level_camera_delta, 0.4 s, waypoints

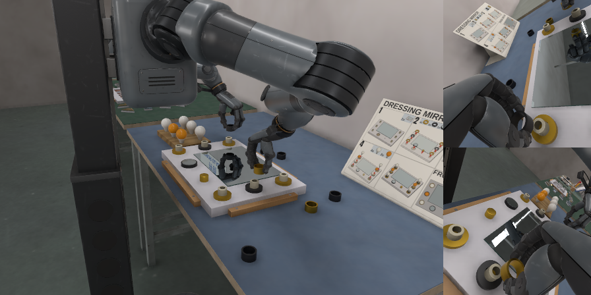R 115 405 900, -2 100 1, -62 -2 79, 27, tips 16 22 124, 25 66 125, 6 65 124, -14 43 56. L 41 403 1280, 3 100 -1, -87 3 50, 27, tips 17 -22 124, 25 -66 125, 6 -64 125, -13 -42 57. Base. Camera 507, 0 36 93, 100 -1 0

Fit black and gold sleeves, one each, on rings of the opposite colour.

R486518492500500500485t502518496i499489497m500493497r500500501 L495522488500500501485t501483496i499508498m500507497r500501500 B500500500
